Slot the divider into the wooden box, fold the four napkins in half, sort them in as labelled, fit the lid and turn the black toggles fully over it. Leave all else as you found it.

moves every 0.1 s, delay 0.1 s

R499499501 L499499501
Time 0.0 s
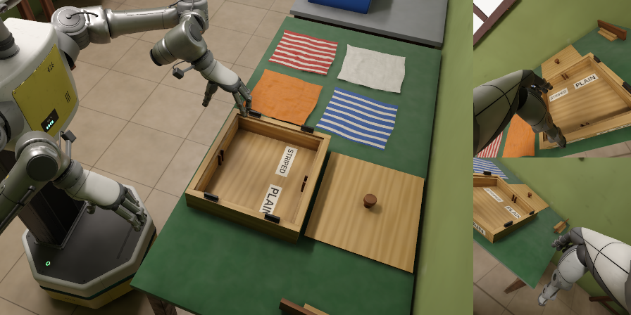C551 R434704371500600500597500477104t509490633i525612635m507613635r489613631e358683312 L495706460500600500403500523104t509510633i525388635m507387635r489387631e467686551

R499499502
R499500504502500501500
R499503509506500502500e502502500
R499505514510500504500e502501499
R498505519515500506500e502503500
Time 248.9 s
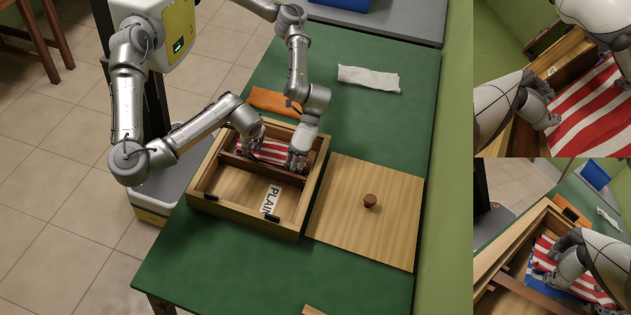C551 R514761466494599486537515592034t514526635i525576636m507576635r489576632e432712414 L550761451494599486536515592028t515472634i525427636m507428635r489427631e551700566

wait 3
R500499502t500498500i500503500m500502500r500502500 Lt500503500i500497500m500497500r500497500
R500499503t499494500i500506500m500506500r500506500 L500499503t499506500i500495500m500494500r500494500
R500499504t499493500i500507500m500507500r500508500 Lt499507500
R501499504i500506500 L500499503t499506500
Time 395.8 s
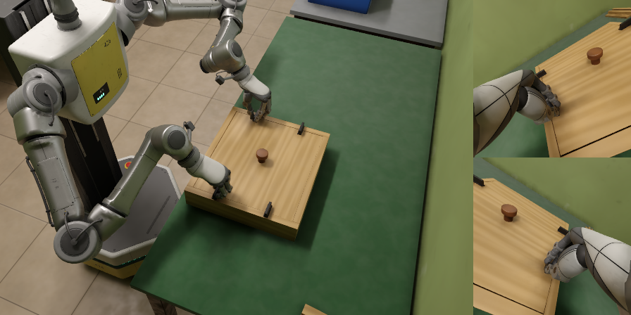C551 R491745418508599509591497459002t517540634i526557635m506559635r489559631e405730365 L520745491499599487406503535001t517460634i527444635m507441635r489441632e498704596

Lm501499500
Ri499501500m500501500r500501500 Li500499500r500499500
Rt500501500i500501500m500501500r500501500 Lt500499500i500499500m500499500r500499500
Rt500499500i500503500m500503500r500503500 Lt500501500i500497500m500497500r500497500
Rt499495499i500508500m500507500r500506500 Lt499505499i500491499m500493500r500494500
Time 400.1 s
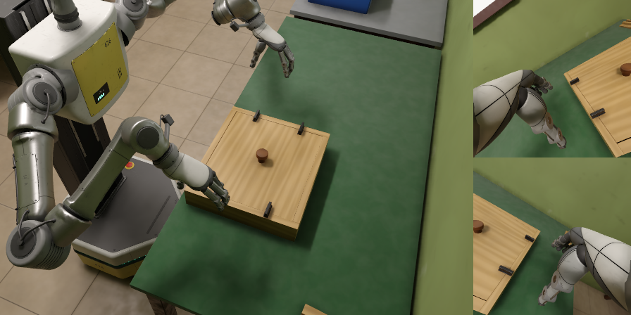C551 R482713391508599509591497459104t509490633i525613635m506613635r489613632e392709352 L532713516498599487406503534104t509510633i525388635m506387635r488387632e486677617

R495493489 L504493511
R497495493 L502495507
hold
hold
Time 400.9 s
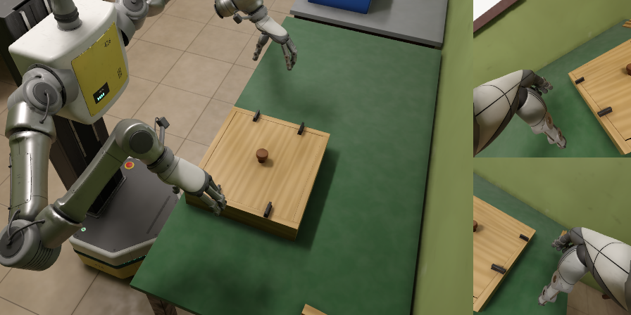C551 R480711387507599509591497459104t509490633i525613635m506613635r489613632e388706351 L534710520498599487406503534104t509510633i525388635m506387635r488387632e482673620

hold
hold
hold
hold
hold
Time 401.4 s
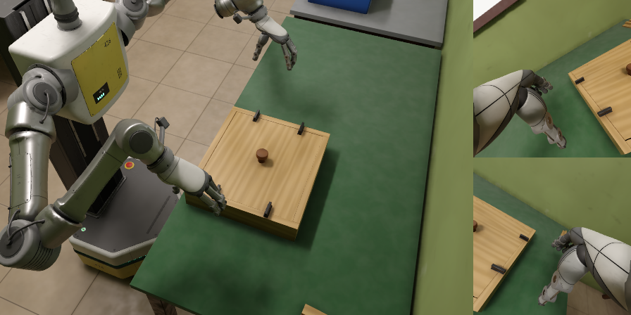C551 R480711387507599509591497459104t509490633i525613635m506613635r489613632e388706351 L534710520498599487406503534104t509510633i525388635m506387635r488387632e482673620

done
